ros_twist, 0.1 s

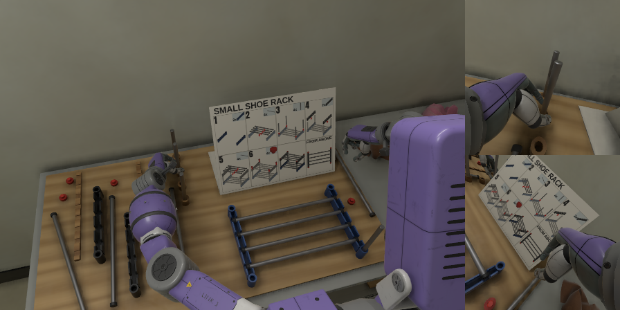R 574 -217 157, 0 0 -100, 91 42 0, 11, tips 15 29 124, 15 65 126, 7 43 74, -10 40 66. L 735 321 61, 26 -63 -73, -92 -38 0, 15, tips 15 -26 124, 15 -68 126, 6 -43 74, -10 -40 65. Base. Camera 18 352 982, 60 -19 -77, -26 -96 3

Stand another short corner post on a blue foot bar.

right_twist: {linear: {x: 0.000, y: 0.000, z: 0.000}, angular: {x: 0.00, y: 0.00, z: 0.00}}
right_gripper: {position: 0.011}
right_thumb: {thumb_x: 0.000, thumb_y: 0.000, thumb_z: 0.000}
right_index: {index_x: 0.000, index_y: 0.000, index_z: 0.000}
right_middle: {middle_x: 0.000, middle_y: 0.000, middle_z: 0.000}
right_ring: {ring_x: 0.000, ring_y: 0.000, ring_z: 0.000}
left_twist: {linear: {x: 0.000, y: 0.000, z: 0.000}, angular: {x: 0.00, y: 0.00, z: 0.00}}
left_gripper: {position: 0.007}
left_thumb: {thumb_x: 0.000, thumb_y: 0.000, thumb_z: 0.000}
left_index: {index_x: 0.000, index_y: 0.000, index_z: 0.000}
left_middle: {middle_x: 0.000, middle_y: 0.000, middle_z: 0.000}
left_ring: {ring_x: 0.000, ring_y: 0.000, ring_z: 0.000}
cmd_vel: {linear: {x: 0.000, y: 0.000}, angular: {z: 0.00}}
